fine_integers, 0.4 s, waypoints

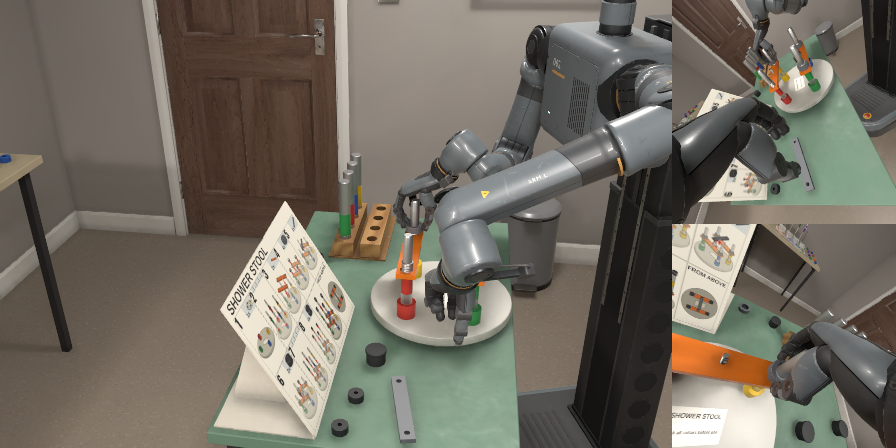R 426 -83 169, 0 1 -100, 78 -63 0, 32, tips 16 21 123, 26 71 124, 6 70 124, -14 42 57. L 485 399 232, 0 0 -100, 0 100 0, 49, tips 17 -14 123, 27 -79 125, 6 -79 125, -13 -40 67. Base. Camera 801 1314 916, -12 -88 -46, -99 15 -3
42614,-8290,16939,-28286,-13521,-66,3241,1577,2142,12325,2568,7050,12432,560,7017,12421,-1351,4239,5673,48530,39933,23211,26,31368,51,4884,1709,-1400,12342,2651,-7934,12456,560,-7934,12457,-1311,-4038,6690,0,0,0

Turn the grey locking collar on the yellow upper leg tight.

42734,-8164,16933,-26475,-16941,-5,4248,1486,1512,12340,2576,7643,12441,560,7663,12438,-1329,4166,5769,48603,39922,23233,212,31441,33,4910,1699,-1413,12337,2678,-7963,12455,560,-7941,12453,-1315,-4038,6701,2,-1,-5
